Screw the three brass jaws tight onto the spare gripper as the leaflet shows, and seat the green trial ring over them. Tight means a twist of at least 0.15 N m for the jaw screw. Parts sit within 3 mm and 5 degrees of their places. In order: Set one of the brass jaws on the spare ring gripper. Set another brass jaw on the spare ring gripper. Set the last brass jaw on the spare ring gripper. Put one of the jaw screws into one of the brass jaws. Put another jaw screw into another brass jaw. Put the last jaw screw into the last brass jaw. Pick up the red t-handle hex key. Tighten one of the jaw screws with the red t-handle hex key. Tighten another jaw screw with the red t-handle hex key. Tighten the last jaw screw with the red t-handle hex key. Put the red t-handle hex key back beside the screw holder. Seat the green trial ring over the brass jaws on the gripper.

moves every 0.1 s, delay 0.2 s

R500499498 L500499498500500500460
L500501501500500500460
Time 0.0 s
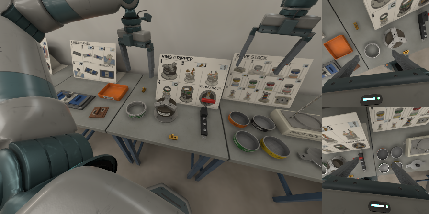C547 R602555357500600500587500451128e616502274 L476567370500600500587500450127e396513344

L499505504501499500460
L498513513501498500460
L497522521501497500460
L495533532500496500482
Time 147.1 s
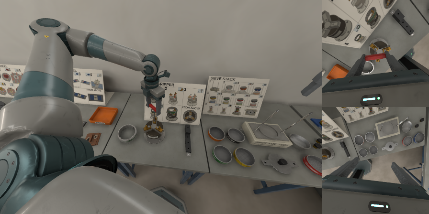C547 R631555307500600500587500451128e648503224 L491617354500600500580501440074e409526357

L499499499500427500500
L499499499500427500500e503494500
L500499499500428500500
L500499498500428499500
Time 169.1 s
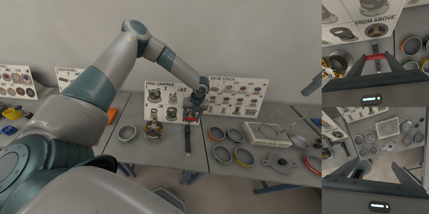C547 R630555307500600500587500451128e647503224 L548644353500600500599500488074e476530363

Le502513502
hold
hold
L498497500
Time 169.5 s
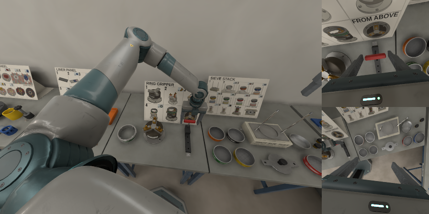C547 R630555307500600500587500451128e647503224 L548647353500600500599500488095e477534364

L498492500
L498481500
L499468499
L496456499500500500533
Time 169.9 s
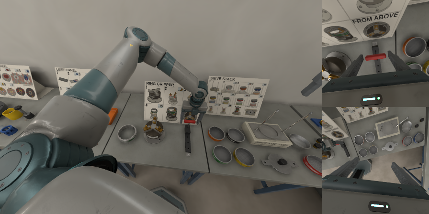C547 R630555307500600500587500451128e647503224 L548645353500600500599500488095e476533364

L489449499
L479449497e473469497
L468453497e464469497
L456459496
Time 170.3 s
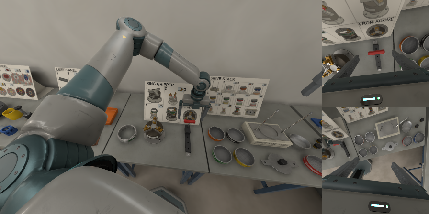C547 R630555307500600500587500451128e647503224 L545631353500600500599500488128e470524363

L445466496
L437473495
L432481494e433489495
L428488494e431494493
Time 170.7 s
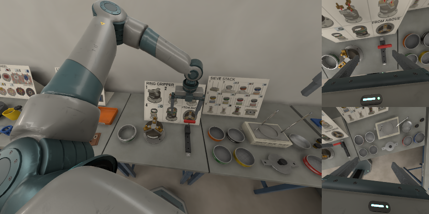C547 R630555307500600500587500451128e647503224 L527618351500600500599500488128e453516362

L427494493e426508493
L426500493e422521493
L426505493e421529490
L427510494e421538486
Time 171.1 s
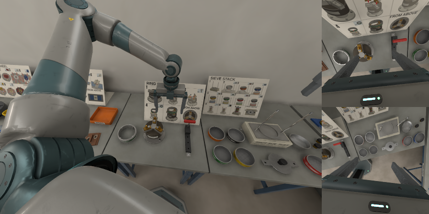C547 R630555307500600500587500451128e647503224 L507616350500600500599500488128e428516360

L428514494e421538480
L429518494e424545475
L430522494e426547469
L432526494
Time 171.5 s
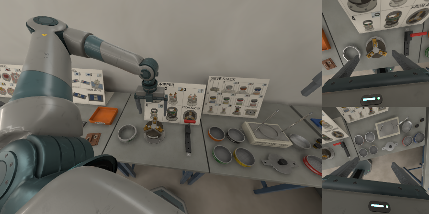C547 R631555307500600500587500451128e648503224 L481620348501600500599499487128e402528354

L434531494
L437536494e443544457
L441541494
L447546495
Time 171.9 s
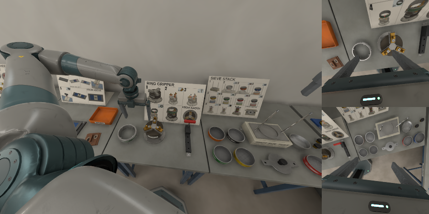C547 R631555307500600500587500451128e648503224 L463629347500600500599499487128e379544341

L455550495
L465551496
L475550497
L484543498e498511496
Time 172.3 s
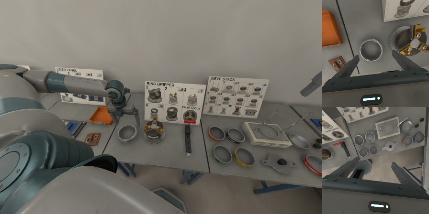C547 R631555307500600500587500451128e648504225 L446648346500600499599500488128e368554329

L491532499e502509501
L496520498
hold
L500503499
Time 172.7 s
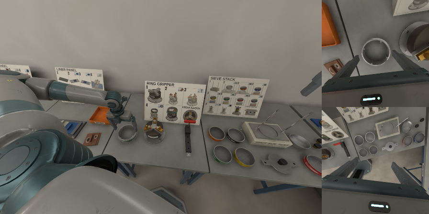C547 R631555307500600500587500451128e648503225 L443658345500600499599500487128e367557328

hold
hold
hold
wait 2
L502499498
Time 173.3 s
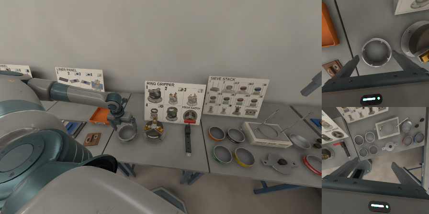C547 R631555307500600500587500451128e648503225 L443659346500600500599500488128e367557328

hold
hold
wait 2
L501502499
L502505498
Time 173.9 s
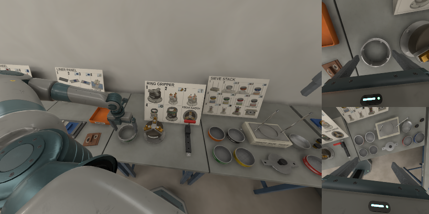C547 R631555307500600500587500451128e648503225 L443659345500600500599500488128e367557329

L502508498
L501510498
L500509499
L500506499
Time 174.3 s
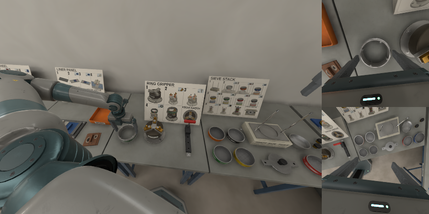C547 R631555307500600500587500451128e648503225 L444661345500600500599500488128e369557330

hold
hold
hold
L500499499501500500460
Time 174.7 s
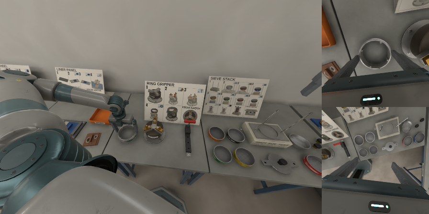C547 R631555307500600500587500451128e648503225 L444663345500600500599500488128e369558331

L500499499501500500460
L500499499500500500490
L500499499500500500490
L500497499500500500490
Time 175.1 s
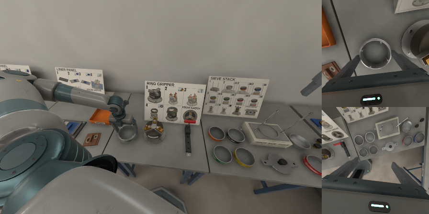C547 R631555307500600500587500451128e648503225 L444663345500600500599500488123e369558331

L500492499
L501482499500501500500
L502470498500502500500
L504457498500504500500
L508445499500505500500
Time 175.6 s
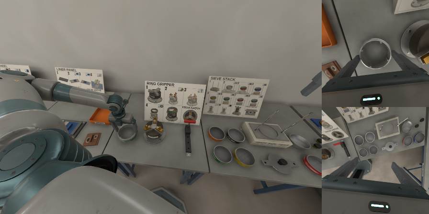C547 R631555307500600500587500451128e648503224 L444659345500600500599500487123e368557329

L514438499500506500500
L521436499500507500500
L530440499500507500500
L539446499500507500500e530479533
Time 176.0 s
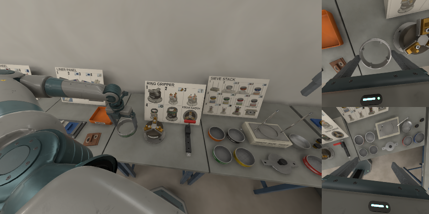C547 R631555307500600500587500451128e648503225 L449638345500600500598500480123e367554328

L548456499500507500500
L557466500500507500500
L563478500500507500500
L566489500500507500500
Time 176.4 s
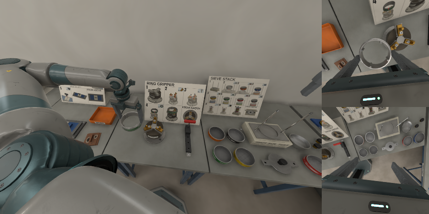C547 R631555307500600500587500451128e648503225 L462625345500600500596500473123e378547340

L563500499500507500500
L556507499500506499500e562492536
L543510499500505499500
L529510499
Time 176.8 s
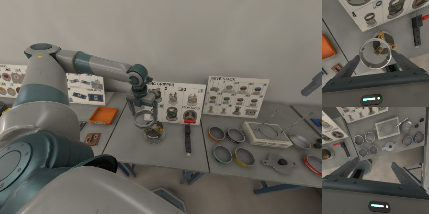C547 R631555307500600500587500451128e647503224 L484624346499600500594501465123e399542355

L516507499
hold
L503501499
hold
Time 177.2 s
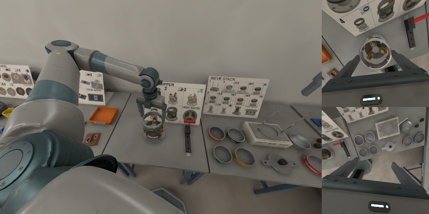C547 R630555307500600500587500451128e648503224 L490627346500600500593500463123e408542359

hold
hold
L499503499
L499507499
L499514499
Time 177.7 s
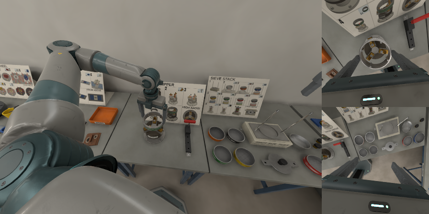C547 R631555307500600500587500451128e648503224 L490627346500600500593500463123e408543359

L499519499
L499519499
L499516499
hold
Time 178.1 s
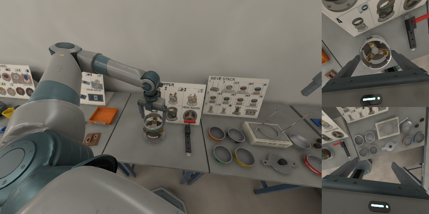C547 R631555307500600500587500451128e648503224 L490633346500600500593500463123e409546360

L500503499
hold
hold
L500500499501500500510
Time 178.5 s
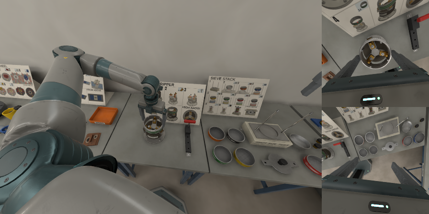C547 R630555307500600500587500451128e648503224 L490636346500600500593500463123e409547360

hold
hold
hold
L499497499
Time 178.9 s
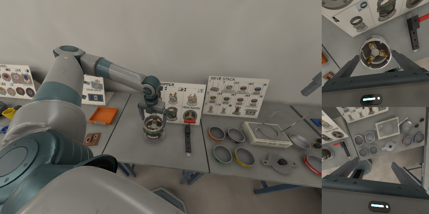C547 R631555307500600500587500451128e648503224 L490636346500600501593500463128e409547360

L499494499
L499486499
L500477499
L500466498e497481498
L500456499e497475496
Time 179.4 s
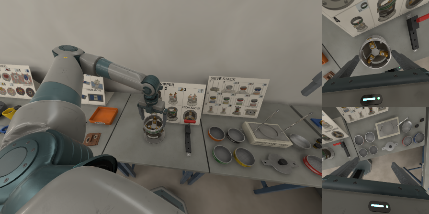C547 R631555307500600500587500451128e648503224 L490632346500600501593500463128e408546360

L499453499
L500455499
L499463499
L500473498
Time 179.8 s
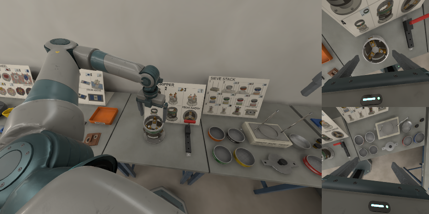C547 R631555307500600500587500451128e648503224 L490620346500600501593500463128e407538358

L499484499
L500491499
hold
hold
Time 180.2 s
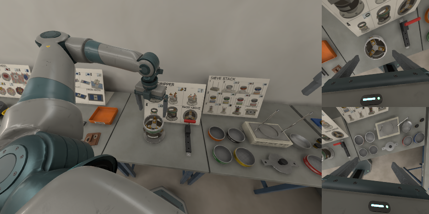C547 R631554307500600500587500451128e648503224 L490611346500600501593500463128e406534358

hold
hold
hold
hold
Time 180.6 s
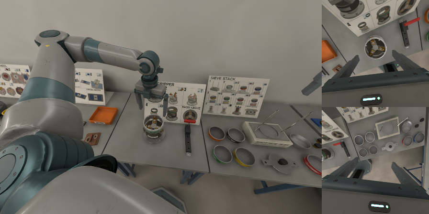C547 R631555307500600500587500451128e647503224 L490611346500600501593500463128e406534358

hold
hold
hold
hold
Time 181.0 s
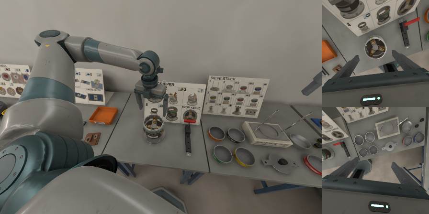C547 R631555307500600500587500451128e647503224 L490611346500600501593500463128e406534358

hold
hold
hold
hold
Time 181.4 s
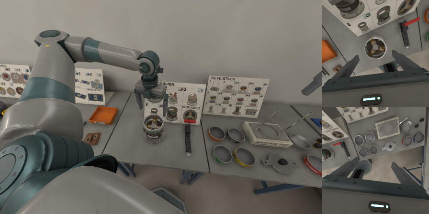C547 R631555307500600500587500451128e648503224 L490611346500600501593500463128e406534358

done
